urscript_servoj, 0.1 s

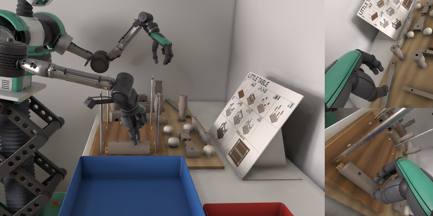R joints 85 63 -88 62 130 -75 -112, 549 -393 86, 25 4 -97, -11 99 2, 19, tips 15 31 126, 21 65 127, 5 65 128, -10 40 66, -21 39 59. L joints 63 13 -12 87 35 -102 -10, 615 160 264, 0 1 -100, -86 51 0, 33, tips 15 -22 124, 24 -70 125, 6 -71 125, -10 -40 66, -21 -39 59. Torso joints 233. Base. Camera 643 -1336 459, -1 96 -27, 100 2 4
servoj([1.4921, 1.1010, -1.5348, 1.0833, 2.2765, -1.3085, -1.9515]) # right
rq_move(206) # right
set_thumb([0.015, 0.031, 0.126]) # right
set_index([0.021, 0.065, 0.127]) # right
set_middle([0.005, 0.065, 0.128]) # right
set_ring([-0.010, 0.040, 0.066]) # right
set_little([-0.021, 0.039, 0.059]) # right
servoj([1.1047, 0.2315, -0.2139, 1.5169, 0.6140, -1.7805, -0.1683]) # left
rq_move(167) # left
set_thumb([0.015, -0.022, 0.124]) # left
set_index([0.024, -0.070, 0.125]) # left
set_middle([0.006, -0.071, 0.125]) # left
set_ring([-0.010, -0.040, 0.066]) # left
set_little([-0.021, -0.039, 0.059]) # left
set_torso([0.233])
set_base([0.000, 0.000, 0.0000])

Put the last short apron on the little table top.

servoj([1.5382, 1.1819, -1.5368, 1.1972, 2.2588, -1.2457, -1.7735]) # right
rq_move(167) # right
set_thumb([0.015, 0.023, 0.124]) # right
set_index([0.023, 0.071, 0.126]) # right
set_middle([0.005, 0.071, 0.126]) # right
servoj([1.0908, 0.2230, -0.3075, 1.4927, 0.7724, -1.7232, -0.2765]) # left
rq_move(199) # left
set_thumb([0.015, -0.028, 0.123]) # left
set_index([0.023, -0.067, 0.125]) # left
set_middle([0.006, -0.067, 0.125]) # left
set_ring([-0.010, -0.040, 0.065]) # left
